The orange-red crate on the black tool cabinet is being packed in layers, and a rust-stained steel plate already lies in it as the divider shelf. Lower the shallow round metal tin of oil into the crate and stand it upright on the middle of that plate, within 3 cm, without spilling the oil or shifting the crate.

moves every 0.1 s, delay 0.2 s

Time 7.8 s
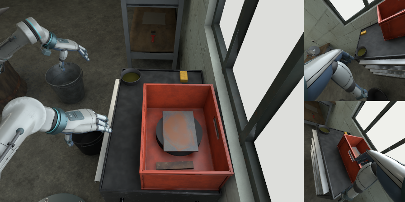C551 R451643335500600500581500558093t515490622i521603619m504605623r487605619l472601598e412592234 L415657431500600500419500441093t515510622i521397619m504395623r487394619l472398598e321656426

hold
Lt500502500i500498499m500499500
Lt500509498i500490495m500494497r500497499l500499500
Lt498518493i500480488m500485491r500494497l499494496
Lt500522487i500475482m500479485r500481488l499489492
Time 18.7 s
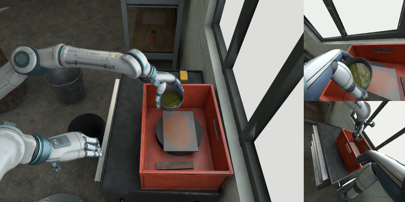C551 R447642316500600500582500558093t515490622i521603619m504605623r487605619l472601598e410603215 L517661382520595476423500436093t515510621i522392617m504396623r488398619l472402601e399617387

L517541485
L513541491
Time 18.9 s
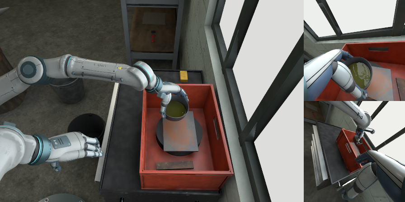C551 R447642316500600500582500558093t515490622i521603619m504605623r487605619l472601598e410603215 L522668376520595477423500436093t515510621i521392617m504396623r488398619l472402601e404622381

L509537496
L506530499500499500500
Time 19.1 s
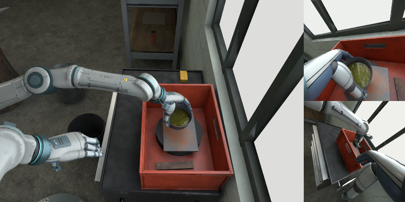C551 R448642316500600500582500558093t515490622i521603619m504605623r487605619l472601598e410603215 L525678373520595476423500436093t515510621i521392617m504396623r488398619l472402601e408628376

L504521500
L502515500
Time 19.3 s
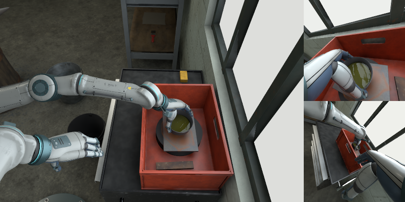C551 R448642316500600500582500558093t515490622i521603619m504605623r487605619l472601598e410603215 L527686373520595476423500436093t515510621i521392617m504396623r488398619l472402601e410634374

L501509501500500499500
L500506501
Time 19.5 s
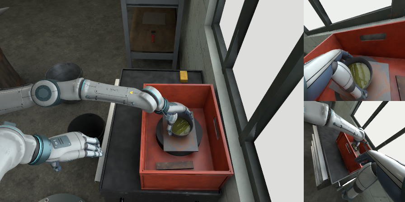C551 R448642316500600500582500558093t515490622i521603619m504605623r487605619l472601598e410603215 L528690372520595476424500435093t515510621i521392617m504396623r488398619l472402601e411638371

L500505501
L500504500
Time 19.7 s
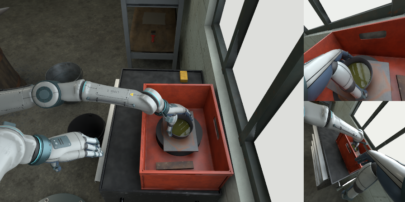C551 R448642316500600500582500558093t515490622i521603619m504605623r487605619l472601598e410603215 L528692373520595476424500435093t515510621i521392617m504396623r488398619l472402601e411639371

L500503500
hold
